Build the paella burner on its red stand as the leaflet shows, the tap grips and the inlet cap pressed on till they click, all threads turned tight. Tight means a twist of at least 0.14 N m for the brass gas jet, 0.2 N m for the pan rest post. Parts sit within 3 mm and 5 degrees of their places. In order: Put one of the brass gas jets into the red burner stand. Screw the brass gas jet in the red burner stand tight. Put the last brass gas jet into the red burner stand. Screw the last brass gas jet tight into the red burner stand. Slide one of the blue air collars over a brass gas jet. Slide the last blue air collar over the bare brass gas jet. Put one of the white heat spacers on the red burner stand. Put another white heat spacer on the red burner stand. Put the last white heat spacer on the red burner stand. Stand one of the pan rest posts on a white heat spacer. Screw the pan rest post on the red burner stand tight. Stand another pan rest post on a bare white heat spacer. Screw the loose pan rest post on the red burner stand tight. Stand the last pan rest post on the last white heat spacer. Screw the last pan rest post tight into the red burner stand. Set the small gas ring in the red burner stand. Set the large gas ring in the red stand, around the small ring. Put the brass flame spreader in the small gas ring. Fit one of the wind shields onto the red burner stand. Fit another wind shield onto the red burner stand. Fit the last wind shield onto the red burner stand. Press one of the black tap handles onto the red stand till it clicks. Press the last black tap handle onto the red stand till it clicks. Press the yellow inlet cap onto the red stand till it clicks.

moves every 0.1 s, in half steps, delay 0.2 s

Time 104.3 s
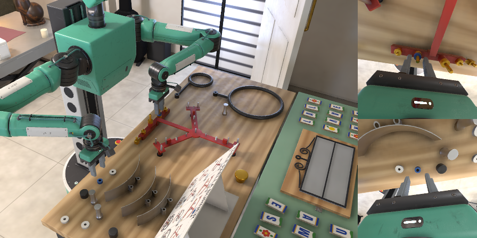C539 R430740466500600500452500412041e339674461 L484739565500600500453500412031e545678636

R499536503 L582462526
R499528503 L593478529
R499518503500500500500 L596490530
R498508501 L597496527
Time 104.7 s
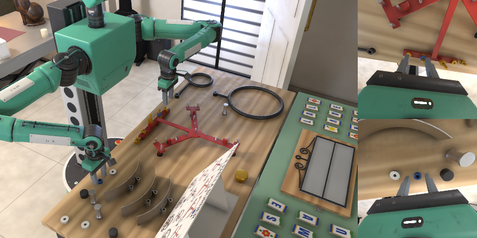C539 R430751466500600500452500412041e341675460 L496726568500600500453500412043e547671648

L598498529
L596498530e498500558
L596498530e495494550
L596498530
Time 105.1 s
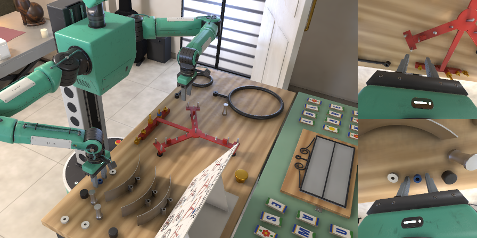C539 R430754466500600500452500412041e341675460 L518725574500600500453500412043e547671664

L596498530
L598498529
L597500527
L595500528
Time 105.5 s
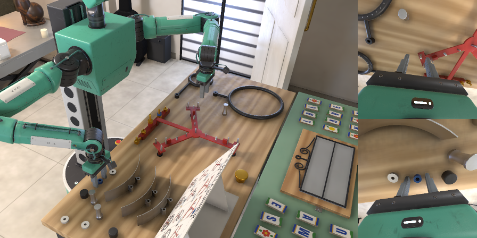C539 R430754466500600500452500412041e341676460 L540725580500600500453500412043e546671674

L596500530499502498500
R499498503 L596504530
L593512529
L581524524
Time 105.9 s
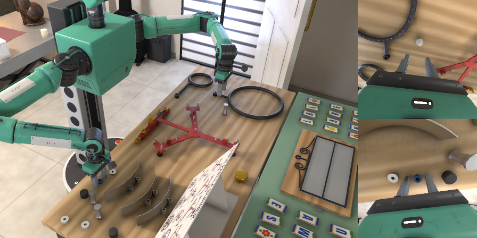C539 R430754466500600500452500412041e341676460 L564725586500600500452500412043e545673679

L565536519
L538540511
L510534506
L498520501
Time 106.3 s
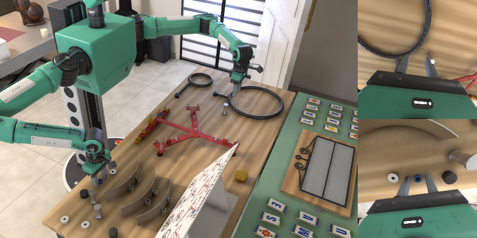C539 R430754466500600500452500412041e341676460 L580730591499600500452500412043e545675678

L498504501
hold
hold
R499498503500500500460
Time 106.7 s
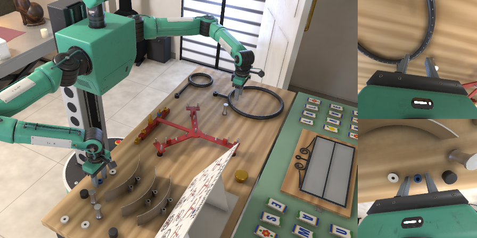C539 R430754466500600500452500412041e341676460 L582735591500600500452500412043e545677678

R499498503500500500460
R498498501500500500464
hold
hold
hold
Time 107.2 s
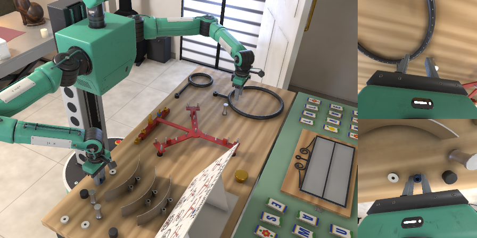C539 R430754466500600500452500412021e341676460 L582735591500600500452500412043e545677678

R499474503
R501446502
R501422502
R499408503
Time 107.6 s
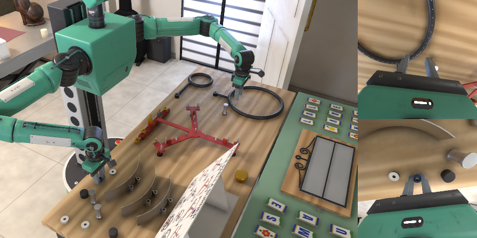C539 R430750466500600500452500412021e340676460 L582735591500600500452500412043e545677678

R504400511
R512404526
R526426552
R539450577
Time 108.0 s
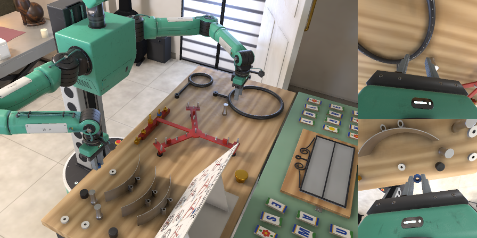C539 R431730467500600500452500412021e338674461 L582735591500600500452500412043e545677678

R548470588498500501500e585512463 Le502502499
R550484591e595510462 Le503494496
R549492594e606510465
R547494595
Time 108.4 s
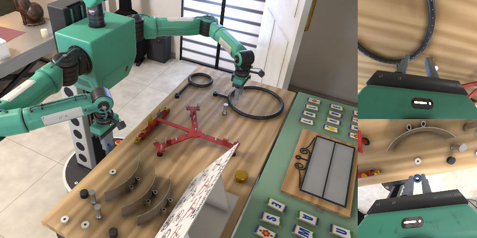C539 R440720484500600499452499412021e351676455 L582735591500600500452500412043e545677678

R549494594
R549496594
R549498594
R549498594
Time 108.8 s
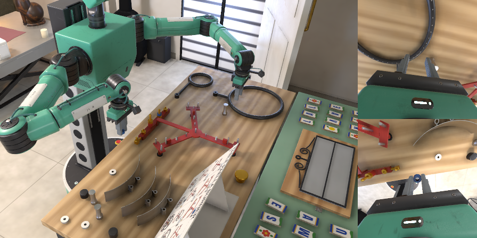C539 R453720507499600500452499412021e383679449 L582735591500600500452500412043e545677678

R549496594499500498500
R547498595
R546502593
R547506591e621502546
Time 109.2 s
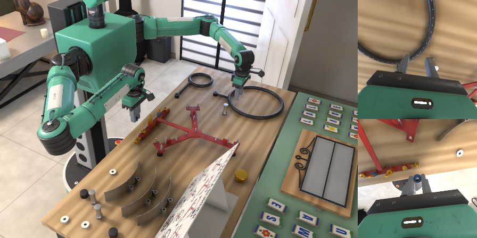C539 R464720528499600499452499412021e415681452 L582735591500600500452500412043e545677678

R542518582e599506544
R535528568
R518534542
R505534518
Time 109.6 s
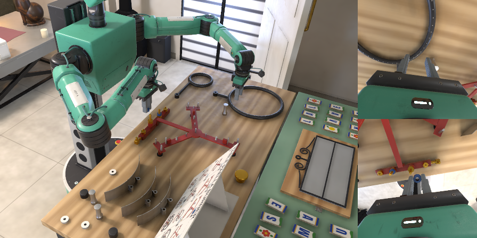C539 R474723546499600499452499412021e438682463 L582735591500600500452500412043e545676678

R499520503
hold
hold
hold
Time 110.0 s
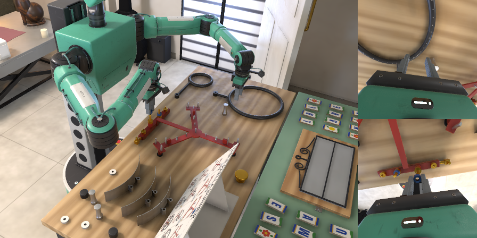C539 R475728548499600500452499412021e440685464 L582735591500600500452500412043e545676678

hold
hold
R496500497
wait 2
R497498499
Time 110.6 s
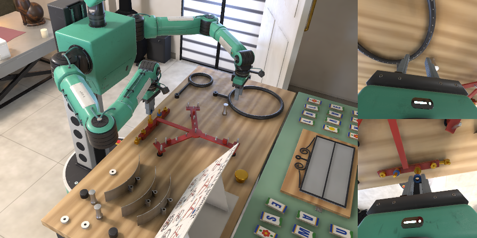C539 R475728548500600500452499412021e440685464 L582735591500600500452500412043e545676678

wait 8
R500502500
R500506500
R498508501
R497508499
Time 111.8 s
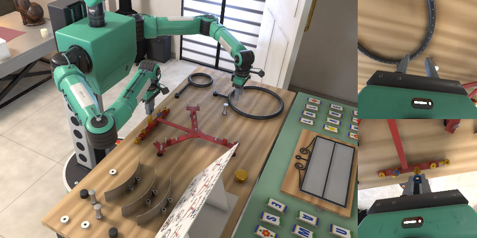C539 R475729547499600500452499412021e440686464 L582735591500600500452500412043e545676678

R497508499
R498508501
R498508501
R498508501
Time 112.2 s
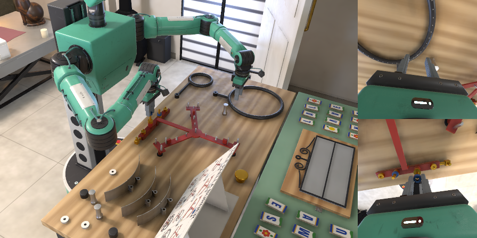C539 R475731547499600500452499412021e439687464 L582735591500600500452500412043e545676678

R497508499
R497508499
R498510501
R498510501
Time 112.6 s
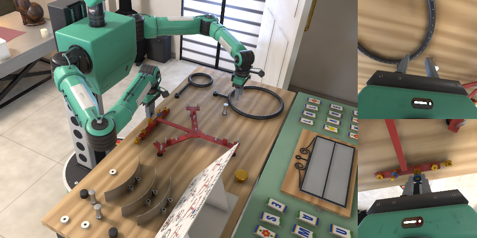C539 R475733547499600500452499412021e439688464 L582735591500600500452500412043e545676678

R498508501
R498508501
R498508501
R498508501
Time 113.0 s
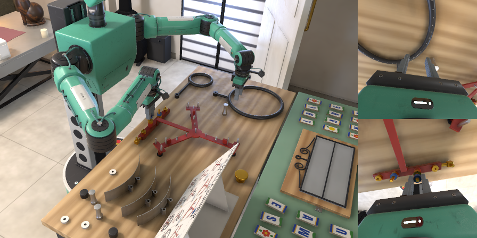C539 R475735547499600500452499412021e439690464 L582735591500600500452500412043e545676678

R497508499
R497510499
R498510501
R498506501
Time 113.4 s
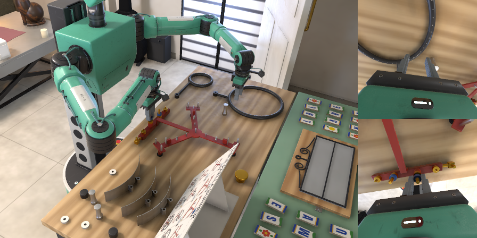C539 R475738547499600500452499412021e438691464 L582735591500600500452500412043e545676678

hold
hold
R497500499500500500511
hold
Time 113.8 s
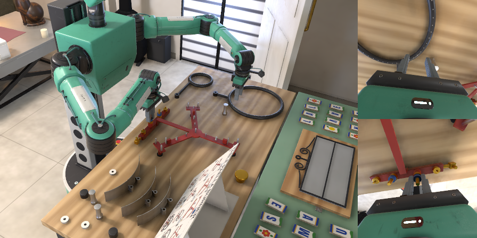C539 R475739547499600500452499412021e438692464 L582735591500600500452500412043e545676678

R498498501
hold
hold
hold
R497474499
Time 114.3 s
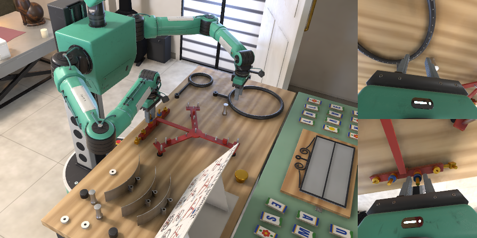C539 R475739548499600500452499412032e438692464 L582735591500600500452500412043e545676678

R496446497
R491426487
R484422470500500500514
R472440445
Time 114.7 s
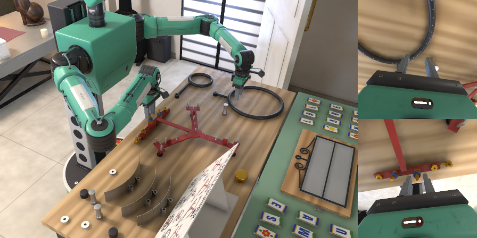C539 R474731547499600500452499412032e439689464 L582735591500600500452500412043e545676678

R461464423
R454482411
R453494409
R456502410500500500500
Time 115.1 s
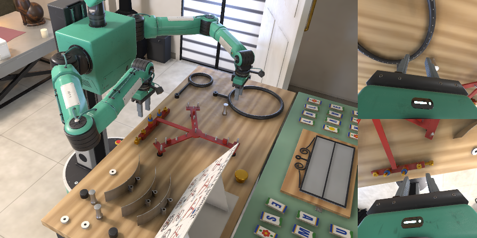C539 R468720533500600500452500412046e426681456 L582735591500600500452500412043e545676678

R456504410
R456504410500500500500
R455504408
R456506410
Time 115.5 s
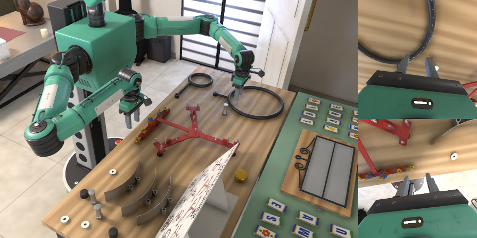C539 R458721513500600500452500412046e397681449 L582735591500600500452500412043e545676678

R455508413
R455514413
R459524415500500500500
R466538430
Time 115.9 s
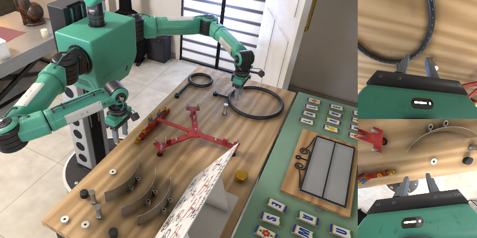C539 R448722493501600500452500412046e369679450 L582735591500600500452500412043e545676678

R474548448
R485546472
R494536494
R499520503
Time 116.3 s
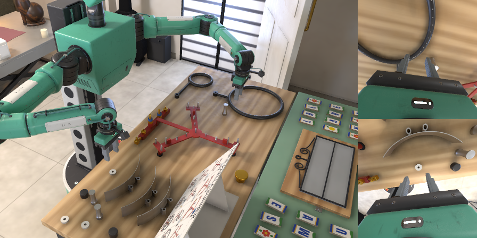C539 R441732478500600500452501412046e352677455 L582735591500600500452500412043e545676678

hold
R499498503
hold
hold
hold
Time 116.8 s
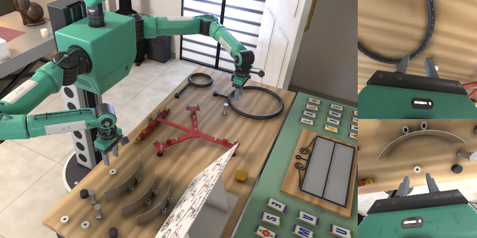C539 R441736478501600500452500412046e351678455 L582735591500600500452500412043e545676678

R499498503
R500498504
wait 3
R499520503
R499544503
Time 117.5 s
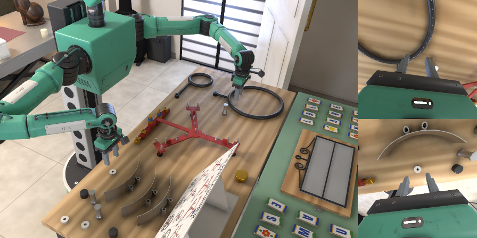C539 R442736478501600500452500412046e352678455 L582735591500600500452500412043e545676678

R498554501
R498552501
R497546504500500500500
R497538504
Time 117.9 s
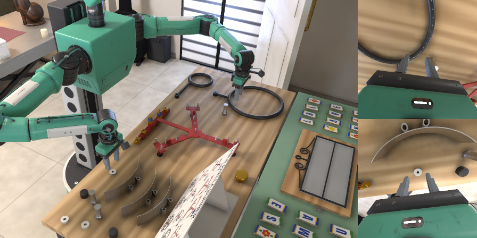C539 R442744478500600500452500412046e352679455 L582735591500600500452500412043e545676678

R498528501
R498518501
R499508503
hold
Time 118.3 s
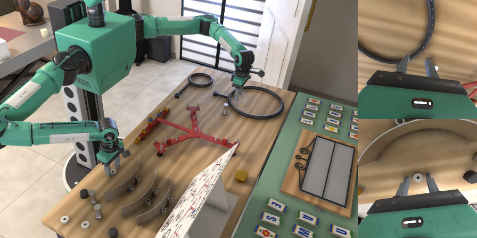C539 R441753478500600500452500412046e353681455 L582735591500600500452500412043e545676678

hold
hold
R498498501500500500460
R498498501500500500460
R498498501500500500460
